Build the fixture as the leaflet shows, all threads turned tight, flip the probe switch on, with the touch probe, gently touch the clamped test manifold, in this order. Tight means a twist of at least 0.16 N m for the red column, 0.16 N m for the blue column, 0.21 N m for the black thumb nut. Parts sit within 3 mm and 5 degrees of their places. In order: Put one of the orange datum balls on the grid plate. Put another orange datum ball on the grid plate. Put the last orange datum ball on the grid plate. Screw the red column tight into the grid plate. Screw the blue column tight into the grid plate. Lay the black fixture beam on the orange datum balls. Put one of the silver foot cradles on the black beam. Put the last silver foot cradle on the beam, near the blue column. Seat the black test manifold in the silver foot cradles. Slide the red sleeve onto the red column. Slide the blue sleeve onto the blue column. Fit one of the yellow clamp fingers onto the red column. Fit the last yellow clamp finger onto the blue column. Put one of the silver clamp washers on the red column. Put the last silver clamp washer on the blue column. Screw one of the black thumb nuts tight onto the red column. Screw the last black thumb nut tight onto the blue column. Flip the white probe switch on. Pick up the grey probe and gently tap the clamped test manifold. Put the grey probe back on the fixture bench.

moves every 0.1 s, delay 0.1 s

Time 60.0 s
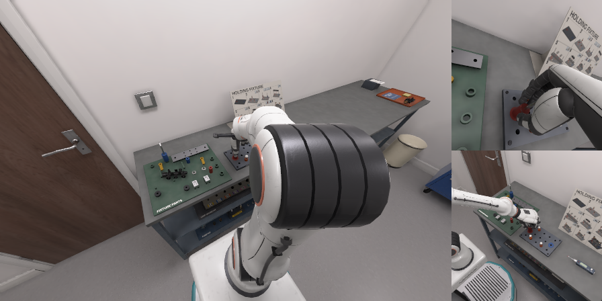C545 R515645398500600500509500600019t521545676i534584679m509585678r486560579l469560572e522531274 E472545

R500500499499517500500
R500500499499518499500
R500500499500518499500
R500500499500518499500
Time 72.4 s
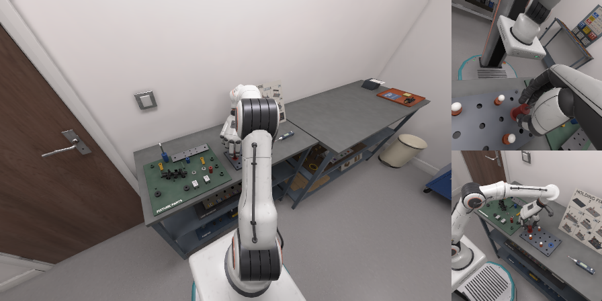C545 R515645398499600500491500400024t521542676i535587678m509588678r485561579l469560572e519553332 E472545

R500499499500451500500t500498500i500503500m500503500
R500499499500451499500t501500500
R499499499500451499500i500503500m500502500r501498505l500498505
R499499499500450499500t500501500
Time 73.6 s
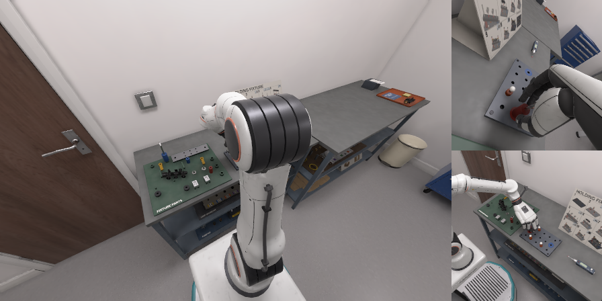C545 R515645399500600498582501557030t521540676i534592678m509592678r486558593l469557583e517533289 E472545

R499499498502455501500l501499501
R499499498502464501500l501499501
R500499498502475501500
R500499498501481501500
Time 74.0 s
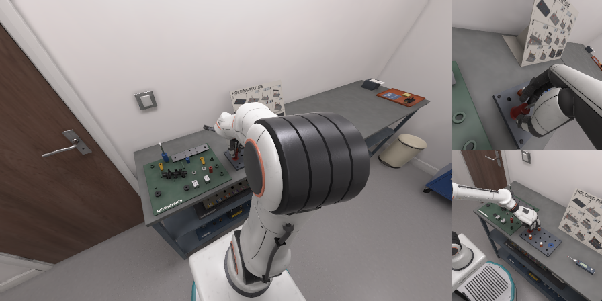C545 R515646398501600499540500592030t521540676i534592678m509592678r486557594l470555584e521531277 E472545

R500499499501482501500
R501499500501482501500
R501499500501483501500
R501499500500485501500
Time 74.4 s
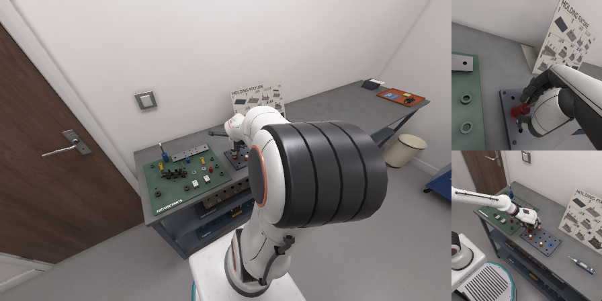C545 R515645398501600500514500599030t521540676i534592678m509592678r486557594l470555584e522531275 E472545

R501499500500486501500
R501500500500486501500
R501500500501487501500
R500499499501487501500
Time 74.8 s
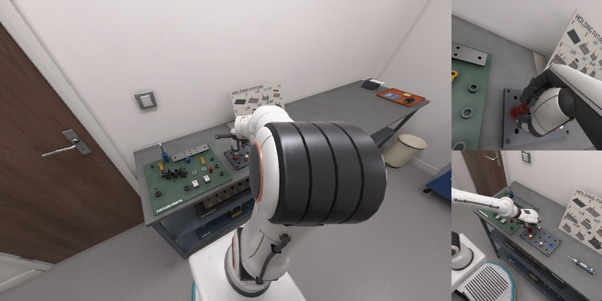C545 R515646398501600499494501600030t521540676i534592678m509592678r486557594l470555584e522531275 E472545

R500499499500486501500
R500500500500485501500
R500500500500483501500
R500499500500482501500
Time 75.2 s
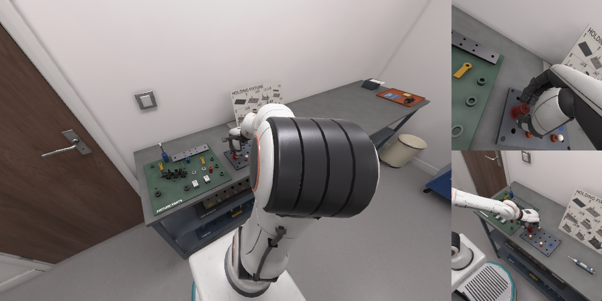C545 R515646398501600500472500596030t521540676i534592678m509592678r486557594l470555584e522531277 E472545

R500499500500482501500
R500500500500481501500
R500500499500477501500
R500500499499470501500
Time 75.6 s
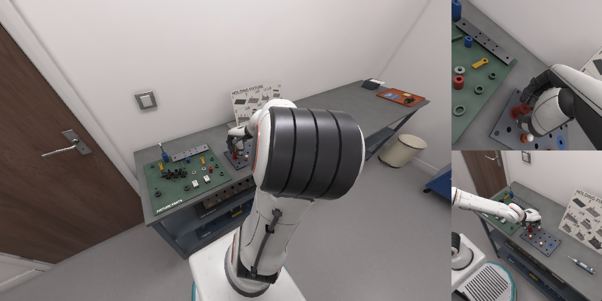C545 R515645398501600501440500580030t521540676i534592678m509592678r486557594l470555584e523532285 E472545

R500500500499464501500
R501500500499458501500
R501500500499453501500t500502500i500498500m500498500
R501500500498452501500t500505500i500495500m500495500
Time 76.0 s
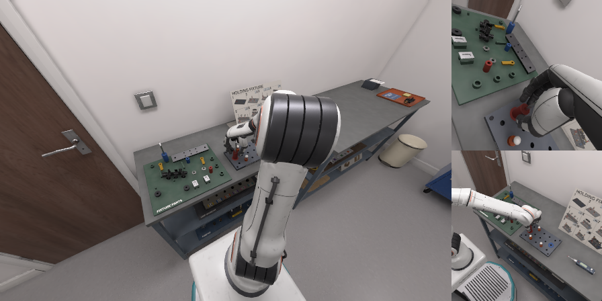C545 R515645398501600502408500538030t521541676i534592678m509592678r486557594l470555584e526534297 E472545

R500501500498454500500i500495500
R500501499498469500500t500504500i500495500m500495500
R500501499497488500500t500498500i500495500m500495500
R500500499497497500500i500497500m500499500
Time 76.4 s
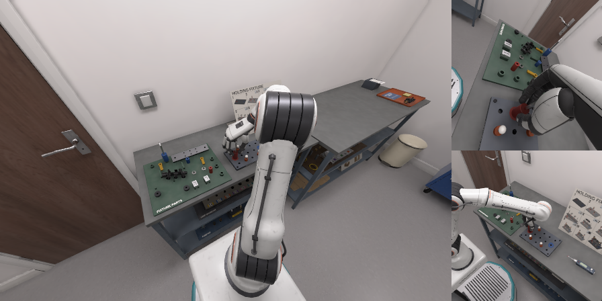C545 R515645398500600501401500484022t521543677i534586678m509586678r486557594l470555584e529541314 E472545

R500500499498501500500t500506499i500498499m500499499r500500499l500500499
R501500499499518500500t501513497i499496498m500497498r500500496l501501497
R501500498500537500500t501517495i499494497m500494497l501501496
R500499498501547499500t502515496i498493497r500500496l501501496
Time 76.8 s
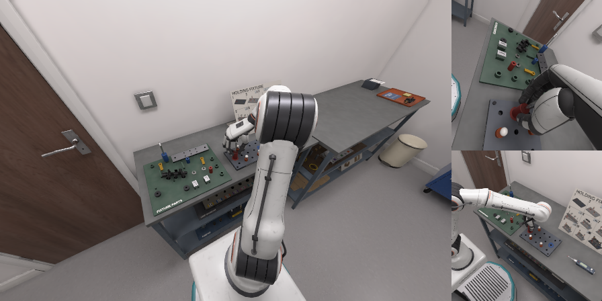C545 R515646398500600499400500502020t521545676i534586678m509586677r486557591l470556582e529540313 E472545

R499499498501549499500i498492498m499493498r500500496l501501496
R500499498501546500500m499493498r500500496
R500499498502540500500r500501496l500501497
R500499498502535499500r500501496l500501497
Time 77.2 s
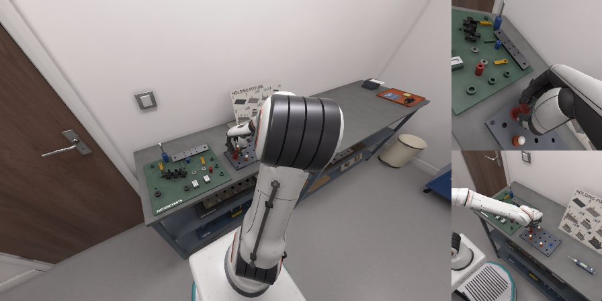C545 R515646398499600498425501566019t520545676i533585678m508585677r486557587l470557578e526534294 E472545

R500499498502528499500
R500499499501523499500r500501496l500501497
R500500499500520499500
R500500498500520499500
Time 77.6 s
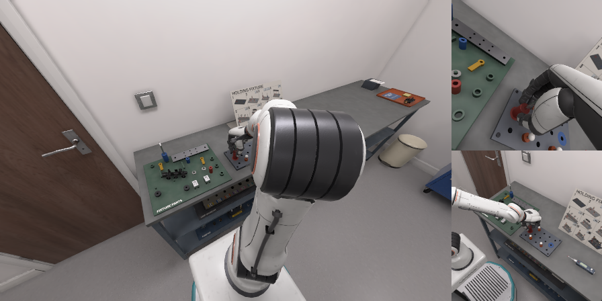C545 R515646398499600499461501592019t521545676i533585678m508585678r486558582l469559574e523531281 E472545

R500500498501519499500r499502498l500501498
R499500499501516499500
R500500499500514499500
R500499499500514499500r500502499
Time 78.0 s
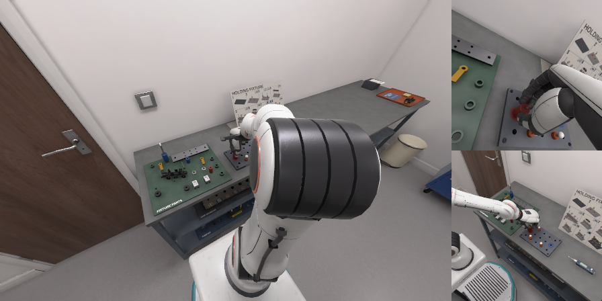C545 R515646398499600500483500599019t521545676i533585678m508585678r486560580l469560572e522531277 E472545

R499499499500514499500
R499500499500514499500
R499500499500514499500
R499500499500514499500
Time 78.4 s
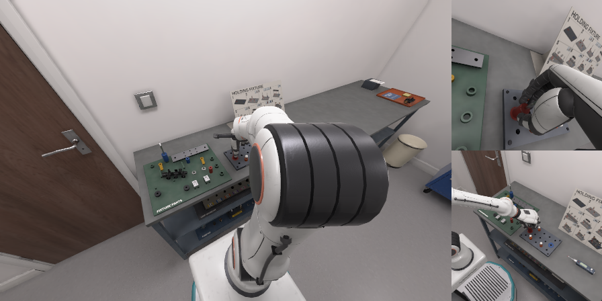C545 R515646398500600500505500600019t520545676i533585678m508585678r486561579l469560572e522531275 E472545

R500500499499516500500
R500500499499517500500
R499500499500517499500
R499500499500518499500
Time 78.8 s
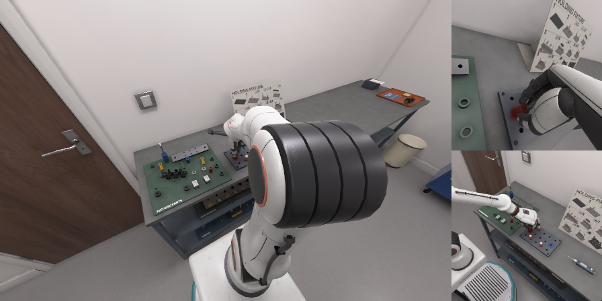C545 R515645398499600500529500596019t521545676i533585678m508585678r486561579l469560572e522531275 E472545

R500500500499519499500
R500500500499526499500
R500500500499536499500
R500499500499543499500
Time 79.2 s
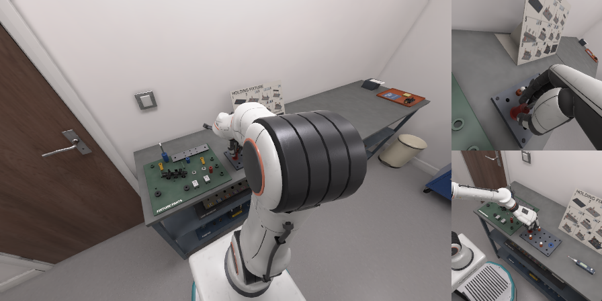C545 R515645398499600500561500579019t521545676i533585678m508585678r486561579l469560572e521531280 E472545

R500499500499547499500
R500499500499549499500
R500499501499549499500
R500499501498549500500
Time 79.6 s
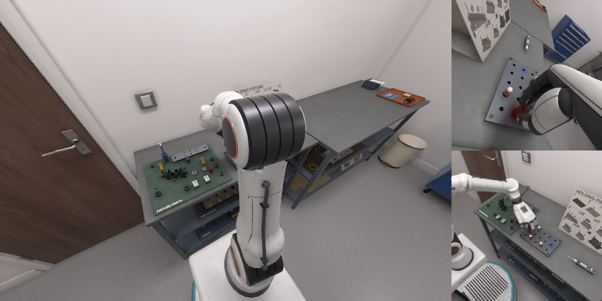C545 R515645398500600501598500519019t521545676i533585678m508584678r486561579l469560572e515534296 E472545

R501499500498549500500
R501499500499549500500
R501499500499549500500
R501499500499549501500
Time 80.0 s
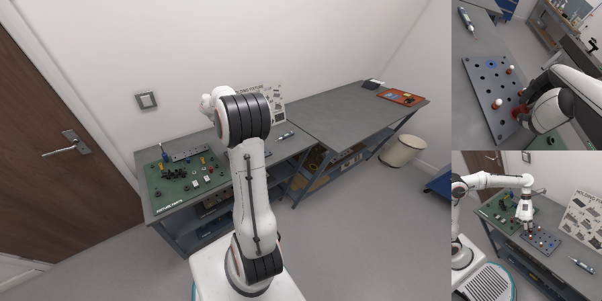C545 R515646398501600501585500447019t520545676i533585678m508584678r486561579l469560572e510542316 E472545

R501499500499549501500
R501499500499549501500
R501499499500549501500
R501499499500549501500
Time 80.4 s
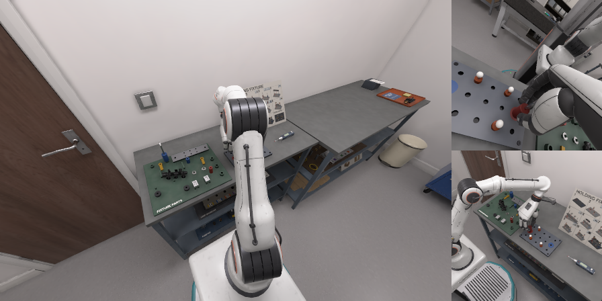C545 R515646398501600500526500403019t520545676i533585678m508585678r486561579l469560572e513551330 E472545

R501499499500550501500
R501499499500538502500t504515496
R501499499501518502500
hold
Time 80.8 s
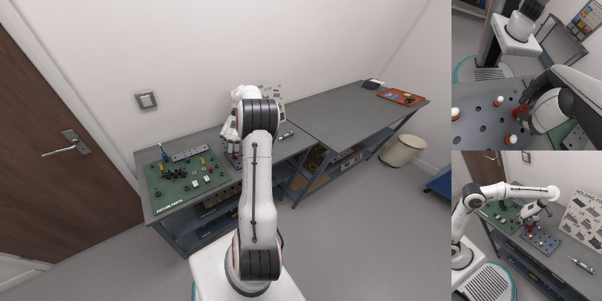C545 R515646398501600499464500407019t520545676i533585678m508585678r486561579l469560572e522553332 E472545

hold
R500499499501501501500t503511497i499494498m500495498
Rt501504499i500498499m500498499
R501499499500501500500t500499500i500501500m500501500
